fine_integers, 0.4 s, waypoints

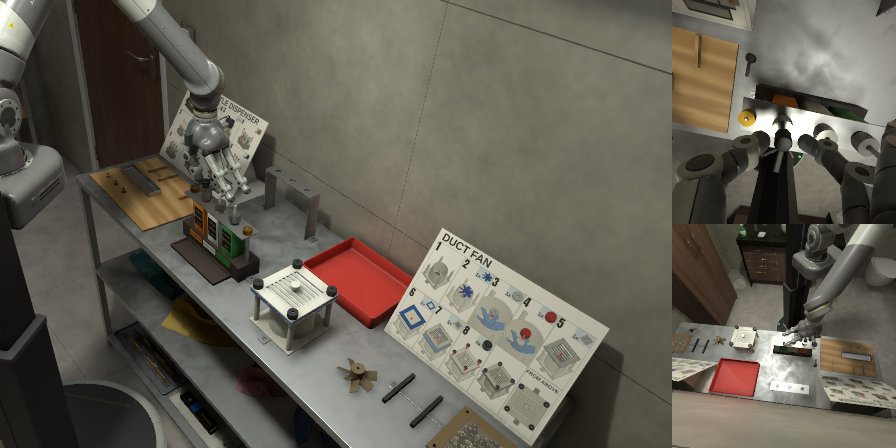R 420 -314 214, -1 0 -100, -49 -87 1, 32, tips 0 -29 176, 30 119 162, 0 27 178, -30 121 160. Base. Camera -779 -708 978, 82 2 -57, 11 -99 13
42001,-31372,21409,30371,-7901,-154,3239,0,-2877,17591,3034,11880,16214,0,2692,17807,-3034,12128,16007,0,0,0

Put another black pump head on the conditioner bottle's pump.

43966,-31036,24173,30506,-7385,-139,3276,0,-2840,17580,3034,12503,15677,0,2649,17833,-3034,12442,15692,2,-2,0
